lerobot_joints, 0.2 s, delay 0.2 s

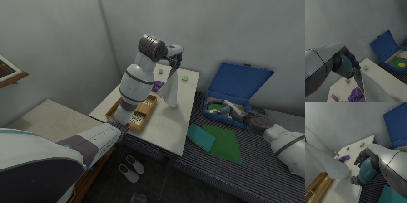R joints 64 60 -67 99 133 -18 1, 700 -156 152, -8 90 -43, 100 9 0, 45, tips 21 26 153, 30 90 155, 6 91 154. L joints 54 13 -11 121 21 -88 8, 748 111 371, 39 -13 -91, -87 27 -42, 0, tips 18 -49 153, 31 -60 153, 5 -62 155. Torso joints 503. Base. Head 22 49. Camera 174 30 689, 61 25 -75, 37 -93 0
{"right_j1.pos": 64.1, "right_j2.pos": 60.0, "right_j3.pos": -67.2, "right_j4.pos": 99.1, "right_j5.pos": 133.3, "right_j6.pos": -18.1, "right_j7.pos": 1.0, "right_grip.pos": 37, "right_thumb_x.pos": 21.2, "right_thumb_y.pos": 25.6, "right_thumb_z.pos": 153.4, "right_index_x.pos": 29.8, "right_index_y.pos": 90.5, "right_index_z.pos": 154.8, "right_middle_x.pos": 5.8, "right_middle_y.pos": 90.6, "right_middle_z.pos": 154.4, "left_j1.pos": 53.9, "left_j2.pos": 12.8, "left_j3.pos": -11.4, "left_j4.pos": 121.1, "left_j5.pos": 21.0, "left_j6.pos": -88.1, "left_j7.pos": 8.3, "left_grip.pos": 0, "left_thumb_x.pos": 18.2, "left_thumb_y.pos": -49.1, "left_thumb_z.pos": 153.2, "left_index_x.pos": 30.8, "left_index_y.pos": -59.9, "left_index_z.pos": 153.5, "left_middle_x.pos": 4.6, "left_middle_y.pos": -62.4, "left_middle_z.pos": 154.7, "t1.pos": 502.9, "forward.pos": 0.0, "left.pos": 0.0, "turn_left.pos": 0.0, "pan.pos": 21.9, "tilt.pos": 48.7}

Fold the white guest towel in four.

{"right_j1.pos": 76.1, "right_j2.pos": 63.8, "right_j3.pos": -85.9, "right_j4.pos": 107.3, "right_j5.pos": 128.5, "right_j6.pos": 1.2, "right_j7.pos": 12.9, "right_grip.pos": 37, "right_thumb_x.pos": 21.3, "right_thumb_y.pos": 25.4, "right_thumb_z.pos": 153.4, "right_index_x.pos": 29.8, "right_index_y.pos": 90.5, "right_index_z.pos": 154.8, "right_middle_x.pos": 5.8, "right_middle_y.pos": 90.6, "right_middle_z.pos": 154.3, "left_j1.pos": 56.4, "left_j2.pos": 12.8, "left_j3.pos": -17.4, "left_j4.pos": 120.1, "left_j5.pos": 11.3, "left_j6.pos": -90.5, "left_j7.pos": 17.5, "left_grip.pos": 0, "left_thumb_x.pos": 24.6, "left_thumb_y.pos": -79.2, "left_thumb_z.pos": 140.6, "left_index_x.pos": 28.5, "left_index_y.pos": -44.6, "left_index_z.pos": 146.2, "left_middle_x.pos": 6.5, "left_middle_y.pos": -51.5, "left_middle_z.pos": 149.0, "t1.pos": 503.1, "forward.pos": 0.0, "left.pos": 0.0, "turn_left.pos": 0.0, "pan.pos": 22.0, "tilt.pos": 48.6}
